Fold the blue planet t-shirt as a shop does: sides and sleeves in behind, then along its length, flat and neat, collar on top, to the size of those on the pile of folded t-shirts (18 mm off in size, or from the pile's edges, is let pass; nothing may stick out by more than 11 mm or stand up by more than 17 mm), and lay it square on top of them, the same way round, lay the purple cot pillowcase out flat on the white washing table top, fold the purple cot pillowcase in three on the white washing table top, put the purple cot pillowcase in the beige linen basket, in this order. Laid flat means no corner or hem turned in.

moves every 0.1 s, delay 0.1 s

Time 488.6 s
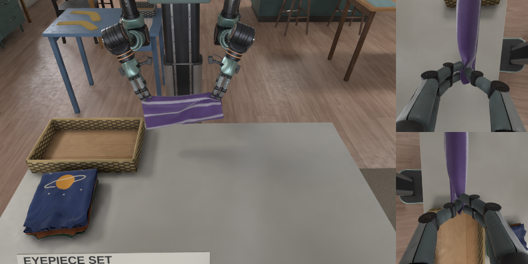C541 R448650475536592483504481402000t500492645i512504647m488508646e433626558 L514650477464591481496519598002t500513645i512495647m488493648e531626561

B490430497
B489428497
B488425497
B488426497
B489427497
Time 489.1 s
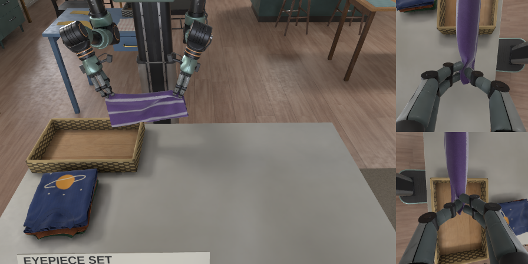C541 R410650480536592483503481402000t500492645i512504647m488508646e397626563 L477650481464592481497519598002t500513645i512495647m488493648e495626565

B489427498
B490433498
B490437498
B491441498
B492447498
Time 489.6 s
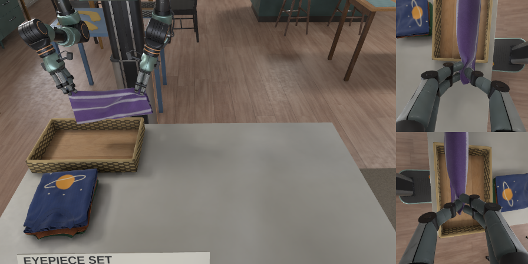C541 R377650484536592483502481402000t500492645i512504647m488508646e361626568 L443650485464592481498519598002t500513645i512495647m488493648e459626569

B493454498
B494461498
B496470499
B497478499
B498488500
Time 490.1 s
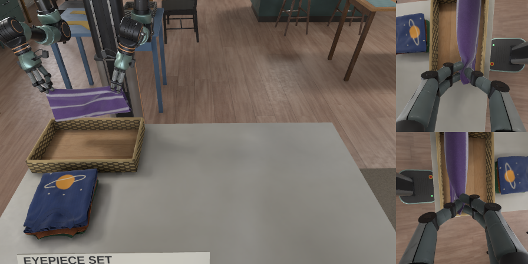C541 R352650488536592483501481402000t500492645i512504647m488508646e339626571 L419650488464592482499519598002t500513645i512495647m488493648e436626572

hold
hold
hold
hold
hold
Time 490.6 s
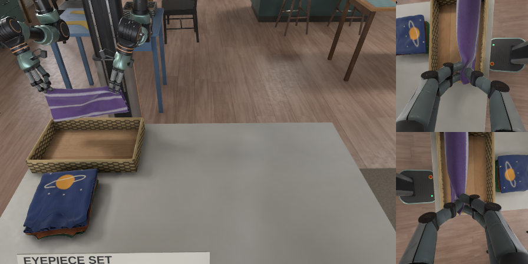C541 R352650488536592483501481402000t500492645i512504647m488508646e336626572 L418650489464591482499519598002t500513645i512495647m488493648e433626573

hold
hold
hold
hold
R501503502 L500503502
